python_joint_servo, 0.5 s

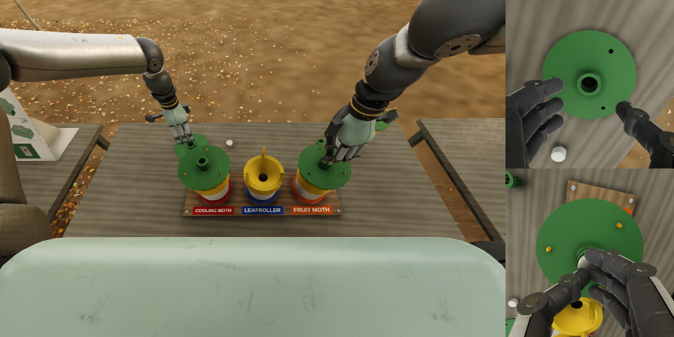R joints 141 46 -123 136 -70 28 -21, 381 -215 252, 0 0 -100, -96 -27 0, 0, tips 0 -8 145, 23 4 147, 0 8 147, -23 4 147. L joints 107 35 -126 84 -66 16 -21, 596 281 90, 0 0 -100, 94 34 0, 56, tips 0 38 145, 23 -36 146, 0 -36 146, -23 -36 147. Torso joints 697. Base. Head 0 60. Camera 121 0 627, 50 0 -87, 0 -100 0
right.servo_j([2.463, 0.805, -2.140, 2.380, -1.229, 0.487, -0.364])
right.gripper.move(0.000)
right.move_thumb(0.000, -0.008, 0.145)
right.move_index(0.023, 0.004, 0.147)
right.move_middle(0.000, 0.008, 0.147)
right.move_ring(-0.023, 0.004, 0.147)
left.servo_j([1.870, 0.615, -2.198, 1.474, -1.144, 0.282, -0.375])
left.gripper.move(0.056)
left.move_thumb(0.000, 0.038, 0.145)
left.move_index(0.023, -0.036, 0.146)
left.move_middle(0.000, -0.036, 0.146)
left.move_ring(-0.023, -0.036, 0.147)
torso.move(0.697)
base.move(0.000, 0.000, 0.000)
head.move(-0.001, 1.048)

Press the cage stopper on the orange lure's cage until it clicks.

right.servo_j([2.422, 0.803, -2.155, 2.382, -1.214, 0.438, -0.362])
right.move_thumb(0.000, 0.001, 0.141)
right.move_index(0.023, 0.000, 0.145)
right.move_middle(0.000, 0.003, 0.145)
right.move_ring(-0.023, 0.000, 0.145)
left.servo_j([1.868, 0.609, -2.198, 1.465, -1.145, 0.287, -0.378])
left.move_index(0.023, -0.037, 0.147)
left.move_ring(-0.023, -0.036, 0.146)
